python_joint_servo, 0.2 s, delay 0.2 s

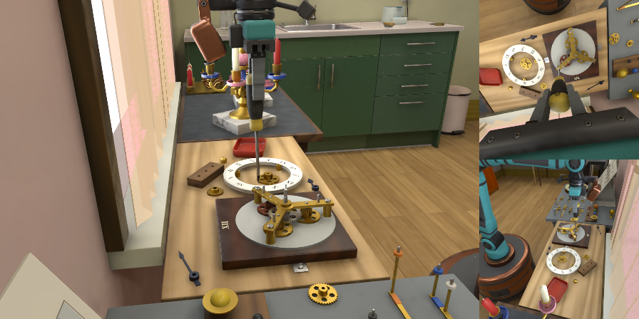R joints -18 7 86 0 87 -3, 701 212 251, -1 0 -100, -35 94 1, 31. Camera 548 897 417, 24 -89 -39, -97 -25 -3
arm.servo_j([-0.318, 0.129, 1.498, 0.005, 1.514, -0.044])
arm.gripper.move(0.031)

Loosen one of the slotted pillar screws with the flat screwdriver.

arm.servo_j([-0.322, 0.129, 1.518, -0.004, 1.495, -0.030])
arm.gripper.move(0.022)
